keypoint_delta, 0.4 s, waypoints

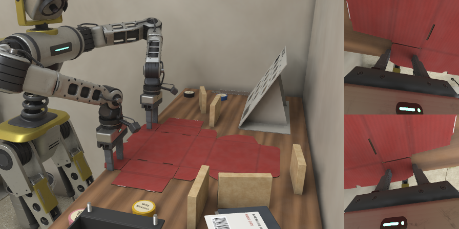R -173 501 960, 2 100 7, -29 7 -95, 57. L -77 501 1279, -2 100 -6, -28 -6 -96, 58. Base. Camera 515, 0 34 94, 100 0 0

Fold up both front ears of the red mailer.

R493500476499499500502501509 L492500473498498498496502488 B500500500
